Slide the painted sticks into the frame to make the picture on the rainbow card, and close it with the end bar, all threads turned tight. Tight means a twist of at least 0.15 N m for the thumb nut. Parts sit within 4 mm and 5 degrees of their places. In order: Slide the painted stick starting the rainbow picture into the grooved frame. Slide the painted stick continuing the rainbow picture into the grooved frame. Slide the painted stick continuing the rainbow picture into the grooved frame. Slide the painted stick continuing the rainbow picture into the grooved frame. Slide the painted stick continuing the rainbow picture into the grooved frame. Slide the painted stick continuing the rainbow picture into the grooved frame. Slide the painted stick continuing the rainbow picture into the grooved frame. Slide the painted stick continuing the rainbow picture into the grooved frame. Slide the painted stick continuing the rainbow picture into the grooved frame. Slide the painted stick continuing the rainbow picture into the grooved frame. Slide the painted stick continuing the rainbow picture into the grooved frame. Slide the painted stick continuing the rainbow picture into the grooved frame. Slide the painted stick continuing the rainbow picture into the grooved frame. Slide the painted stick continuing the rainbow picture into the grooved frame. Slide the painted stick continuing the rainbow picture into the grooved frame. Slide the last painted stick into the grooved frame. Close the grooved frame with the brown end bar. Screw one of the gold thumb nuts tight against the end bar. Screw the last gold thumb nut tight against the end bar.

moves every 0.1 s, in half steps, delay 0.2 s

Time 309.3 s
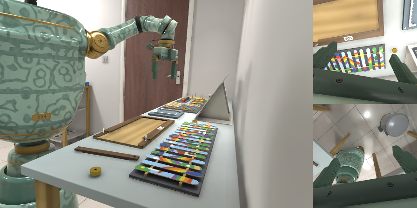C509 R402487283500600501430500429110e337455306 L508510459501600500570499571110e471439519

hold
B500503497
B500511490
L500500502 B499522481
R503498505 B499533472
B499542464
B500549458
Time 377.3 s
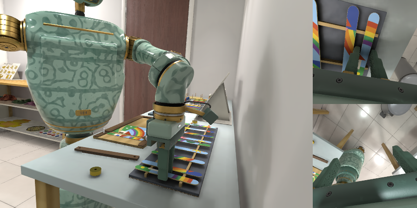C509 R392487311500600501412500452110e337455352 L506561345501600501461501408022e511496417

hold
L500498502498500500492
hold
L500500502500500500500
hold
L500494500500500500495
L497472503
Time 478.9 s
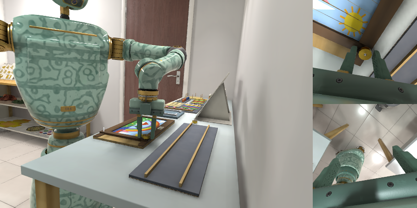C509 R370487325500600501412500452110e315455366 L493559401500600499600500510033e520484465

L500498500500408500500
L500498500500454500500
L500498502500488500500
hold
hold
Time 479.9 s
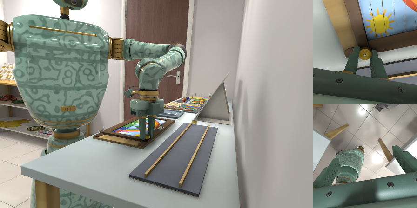C509 R370487325500600501412500452110e315455366 L493559401500600500574500567023e519482464

L500500502500572500500
L500500502500604500490
L500500502500616500500e500510502
L498500501500618500500
L498500501500618500500
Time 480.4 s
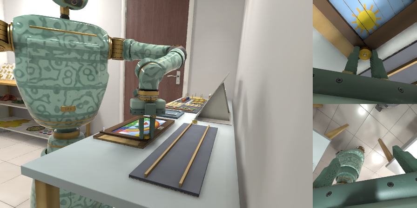C509 R370487325500600501412500452110e315455366 L493559401500600500600500509023e519484465

L500500502500618500500
L500500502500618500500
L500500502500618500500
L500500502500618500500
L500500502500618500500
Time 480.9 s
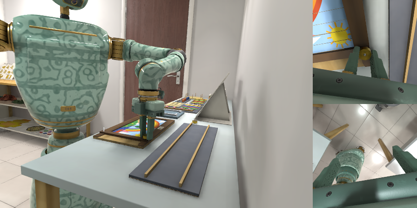C509 R370487325500600501412500452110e315455366 L493559401501600500555500417023e519488466

L500500502500620500500
L500500502500620500500
L500500502500618500500e500508502
L500500502500618500500
L500500502500618500500
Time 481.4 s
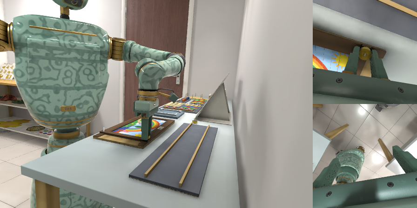C509 R370487325500600501412500452110e315455366 L493559401501600500463500407023e519491467

L500500502500618500500
L500500502500618500500
L500500502500618500500
L500500500500618500500
L498500500500618500500
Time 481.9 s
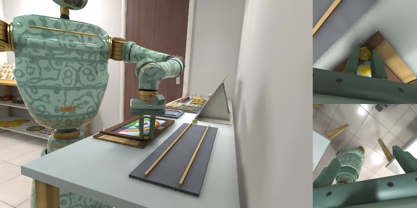C509 R370487325500600501412500452110e315455366 L493559401500600500400500498023e519495468

L500500500500618500500
L500500502500592500500
L500500502500548500500
hold
hold
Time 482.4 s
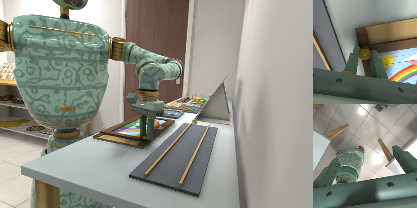C509 R370487325500600501412500452110e315455366 L493559401500600500432500574023e518498468

hold
L500500500500500500510
hold
hold
hold
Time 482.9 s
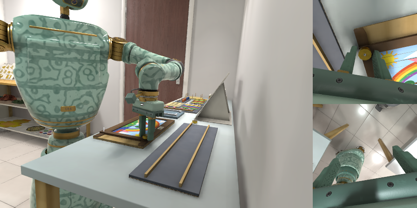C509 R370487325500600501412500452110e315455366 L493560401500600500433500574033e518498468

L498498501500474500500
L498498501500430500500
L500498500500396500500e505480497
L500498500500384500500
L500498502500384500500
L500500502500384500500
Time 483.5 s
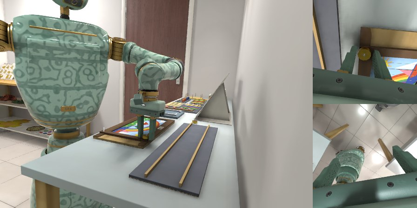C509 R370487325500600501412500452110e315455366 L493560401500600500405500530033e518495468

L502498500500382500500
L502498500500382500500
L500498500500384500500
L498500501500384500500
L500500502500384500500
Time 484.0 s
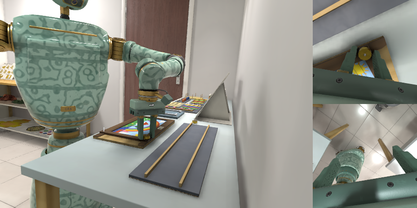C509 R370487325500600501412500452110e315455366 L493559401500600500421500439033e519493467

L500498500500382500500
L500498500500384500500
L500498502500384500500
L500498502500384500500e501480494
L500500502500382500500
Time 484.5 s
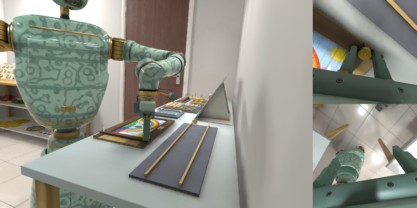C509 R370487325500600501412500452110e315455366 L493559401500600499524499403033e519489467

L498500500500384502500
L498498500500384502500
L500498502502382500500
L500498502502382500500
L500500500500384500500
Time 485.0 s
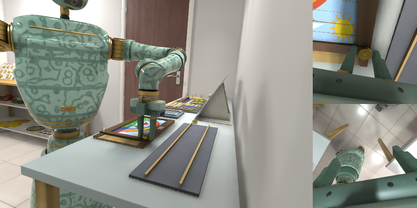C509 R370487325500600501412500452110e315455366 L493559401500600499593499463033e520486466

L500500500500384500500
L500498500500384500500
L500498502500384500500
L500498500500384500500e499478496
L500500502500382500500
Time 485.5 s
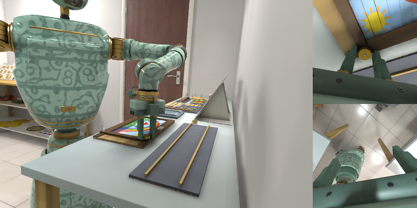C509 R370487325500600501412500452110e315455366 L493559401501600500578500563033e519482464

L500498502500408500500
L500498502500454500500
L500498500
hold
L500500502500500500500
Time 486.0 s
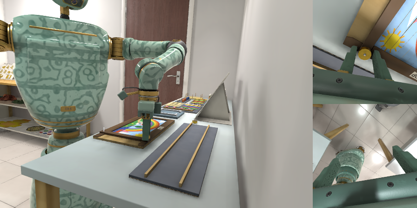C509 R370487325500600501412500452110e315455366 L493559401501600500505500600033e519478463

hold
hold
L500500500500500500480
L498502500500508500500
L498500501500548500500
L498502501500592500500
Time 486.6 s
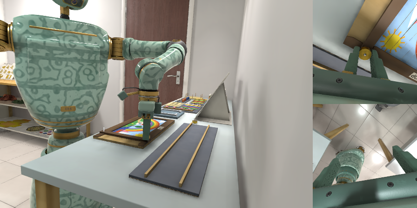C509 R370487325500600501412500452110e315455366 L493559401501600500507500600023e519478463

L498502501500616500500
L498502501500622500500
L498502501500622502500
L500502502500622502500
L500502502500620500500
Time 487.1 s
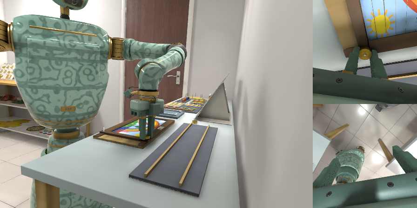C509 R370487325500600501412500452110e315455366 L493559401501600500586499552023e519482464

L500502502500620500500e501510504
L500502502500622500500
L500502502500622500500
L500500502500622500500
L500500502500622500500
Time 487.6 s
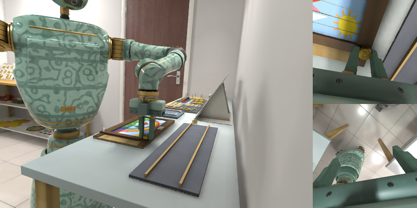C509 R370487325500600501412500452110e315455366 L493559401500600500591500458023e519485465

L500500502500620500500
L500500502500620500500
L500500500500620500500
L500500500500620500500
L500500500500620500500
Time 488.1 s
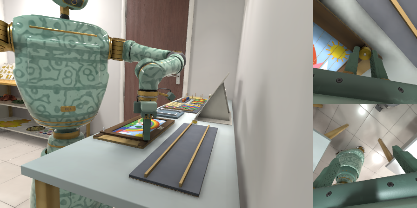C509 R370487325500600501412500452110e315455366 L493560401500600500494500400023e519490467

L500500500500620500500e499508504
L500500500500618500500
L500500500500616500500
L500500500500606500500
L500500500500592500500
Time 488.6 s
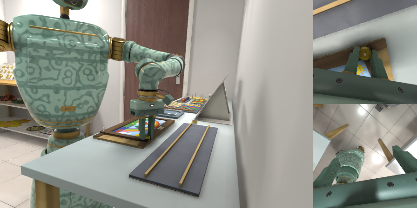C509 R370487325500600501412500452110e315455366 L493560401500600500414500448023e519493467

L500500500500574500500
L500500500500556500500
L500500500500532500500
hold
hold
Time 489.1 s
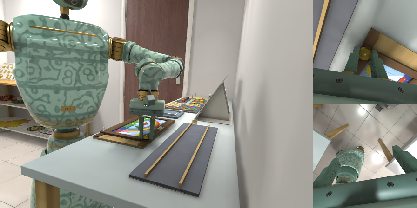C509 R370487325500600501412500452110e315455366 L493560401500600500401500513023e518495468

L500500500500504500510
L500500500500504500508
hold
L498500501
L498494501498498500500
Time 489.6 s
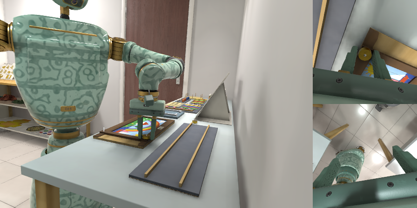C509 R370487325500600501412500452110e315455366 L493560401500600500401500516031e518496468

L501470504500494500500
L508444510500484500500
L526440537500450500500
L546452566500414500500
L560474584500394502500
